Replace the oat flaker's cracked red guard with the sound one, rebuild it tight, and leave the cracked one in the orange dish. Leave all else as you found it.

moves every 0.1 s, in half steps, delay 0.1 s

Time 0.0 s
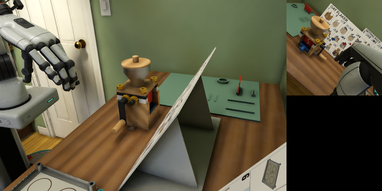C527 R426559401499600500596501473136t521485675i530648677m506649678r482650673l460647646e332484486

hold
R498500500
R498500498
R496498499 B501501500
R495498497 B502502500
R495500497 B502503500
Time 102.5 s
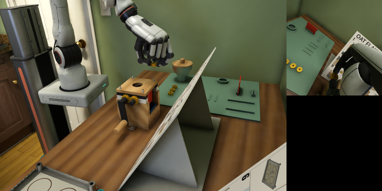C527 R508571448498600500591502459008t525544654i525585657m509564589r486561580l469560573e403489526

R556556553
R540578539
R523590523
R508596511
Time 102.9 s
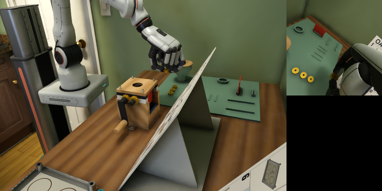C527 R520584458498600500591502459008t525544654i525585657m509564589r486561580l469560573e407490524

R498598502
R496586499
R496572499
R496556499
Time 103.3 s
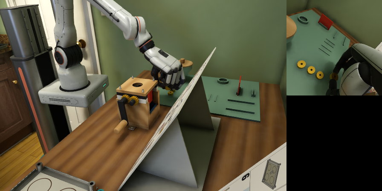C527 R521604459499600501591502459008t525544654i525585657m509564589r486561580l469560573e414491520

R495540497
R496524499
R496516501
R498508500
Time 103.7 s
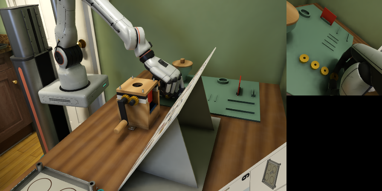C527 R520612459499600501591501459008t525544654i525585657m509564589r486561580l469560573e417492517

hold
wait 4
R498500498
hold
hold
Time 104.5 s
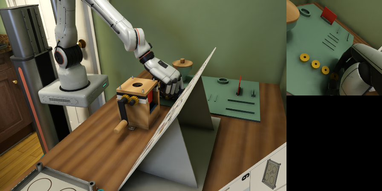C527 R520613459499600501591501459008t525544654i525584656m509564589r486561580l469560573e418492517

hold
Rt500503499i501497499
Rt500499500i500499500l500500501
Ri500501500l500500501
Rt500498500i500502500l501500500
Rt500498500i500503500l501500500
Rt500497500i499503500
Rt499493500i498510500m500499506r500497504l501498503
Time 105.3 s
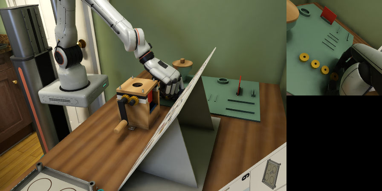C527 R520613459499600501591501459012t525542655i525587656m509564589r486561580l469560573e418492517

Rt499496500i498511500m500499508r501495505l500499505
Ri498511500m500499508r500498508l501497507
Rt500501500i499507500m500500508r500499505l500499504
R498488500m500499508r500500504
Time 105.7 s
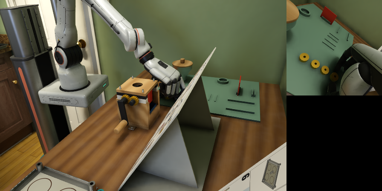C527 R520613459499600501591501459022t524537655i524598656m509562598r486557586l469557579e418492517

R498470500i499501501r500500503l500500502
R498446500i500497501r500500503
R498428500i501495500m500500501r500500503l501500502
R500412500r500500503l501500502
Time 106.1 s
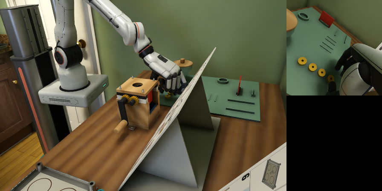C527 R520605459500600500591501459021t524538655i523599657m509562605r486557590l469557581e415492519

R500402500m500500501r500500503
R496394499i500499500l500499502
R493392493
R481400480
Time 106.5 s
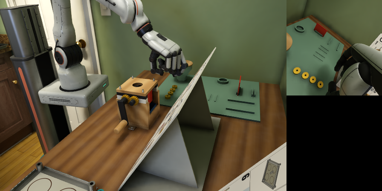C527 R520583458500600500591500459019t524538655i524596656m509561605r486557594l469556584e408490524

R466410460l501499501
R449432443
R435458428
R428482423
